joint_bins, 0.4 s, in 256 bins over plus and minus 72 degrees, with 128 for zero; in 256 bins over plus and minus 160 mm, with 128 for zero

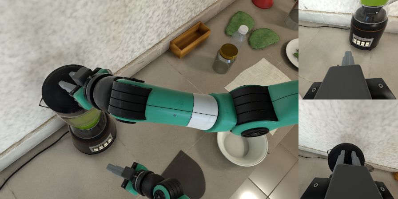R joints -51 54 60 146 72 -141, 502 217 419, 79 14 -60, 17 -99 0, 22. L joints -3 -16 91 -38 -31 49, 343 258 105, 74 28 -62, 35 -94 0, 0. Torso joints 564. Camera 169 285 919, 31 -32 -90, -67 -74 4

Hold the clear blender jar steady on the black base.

126 101 157 107 108 140 164 128 128 128 128 128 128 1 128
